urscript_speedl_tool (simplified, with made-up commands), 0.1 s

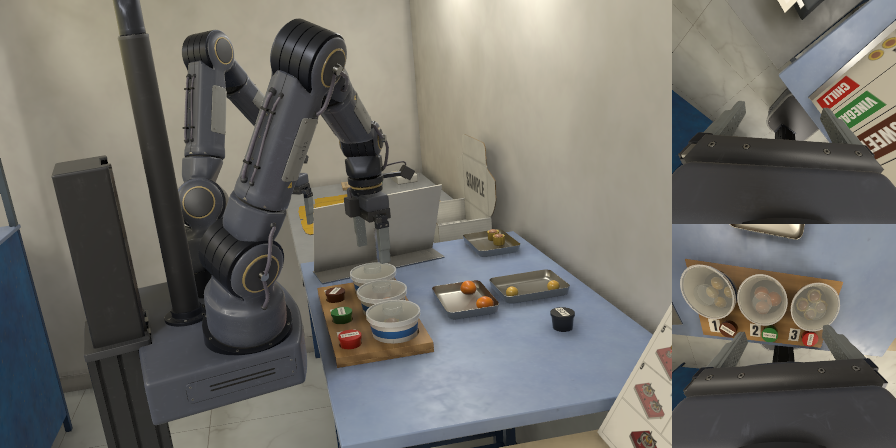R 25 439 1252, 0 100 1, 34 1 -94, 110. L -172 481 1684, 0 100 0, 82 0 -57, 110. Base. Camera 1472, -3 29 96, 99 11 0

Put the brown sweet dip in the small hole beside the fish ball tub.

right: speedl(in_tool([0.001, 0.002, 0.012, 0.00, 0.00, 0.00]), a=5)
right: rq_move(0)
left: speedl(in_tool([0.000, 0.000, 0.000, 0.00, 0.00, 0.00]), a=5)
left: rq_move(1)
set_base([0.000, 0.000, 0.00])
